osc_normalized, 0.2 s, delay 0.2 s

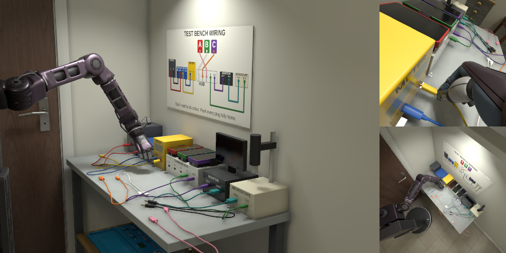R 208 -644 45, 20 -27 -94, -96 -24 -13, 0, tips 9 38 104, 14 41 105, 6 37 57, -8 34 51, -18 33 46. Base. Camera -1514 -351 523, 95 -25 -19, -26 -97 0

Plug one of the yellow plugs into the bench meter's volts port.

[0.002, -0.017, -0.004, -0.003, 0.003, -0.044, 1.00, 0.000, 0.000, 0.000, 0.000, 0.000, 0.000, 0.000, 0.000, 0.000, 0.000, 0.003, -0.006, -0.002, 0.007, -0.007, 0.000, 0.000, 0.000]
